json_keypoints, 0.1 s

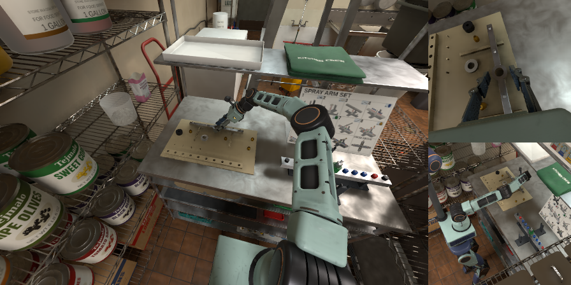R 677 297 41, 0 62 -78, 100 0 0, 54. Base. Camera -4 154 678, 65 16 -75, 24 -97 0
{"arm": {"points": [677.1, 222.5, 135.2, 639.8, 296.8, 41.1, 714.1, 296.9, 41.0]}, "base": [0.0, 0.0, 0.000]}

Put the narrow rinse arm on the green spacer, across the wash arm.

{"arm": {"points": [677.1, 222.3, 135.5, 659.9, 296.7, 41.4, 694.2, 296.7, 41.3]}}
